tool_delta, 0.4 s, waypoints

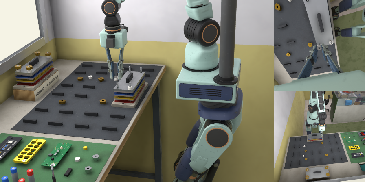R -115 639 1594, 0 100 1, 97 0 -26, 19. Base. Camera 776, -2 41 91, 100 5 0

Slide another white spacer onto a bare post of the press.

R497502503500500500492 B500500500
